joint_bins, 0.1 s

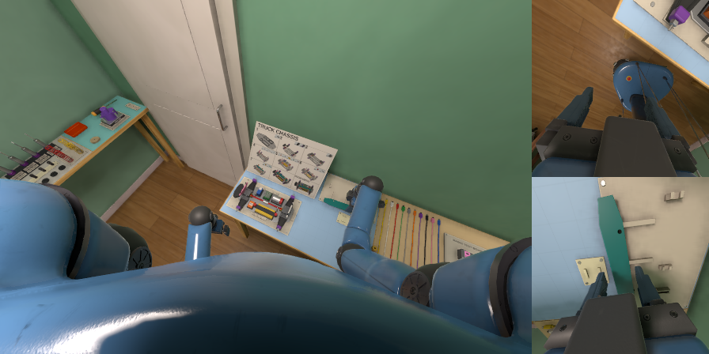R joints 23 10 80 0 -90 -97, 463 -380 873, 0 0 -100, 96 -27 0, 52. L joints 11 -29 122 0 -93 -11, 255 250 904, 0 0 -100, 0 -100 0, 94. Torso joints 818. Base. Camera 96 7 1727, 49 5 -87, 11 -99 0

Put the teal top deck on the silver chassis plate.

128 128 123 128 133 128 140 128 128 128 128 128 128 255 128 128 128 128
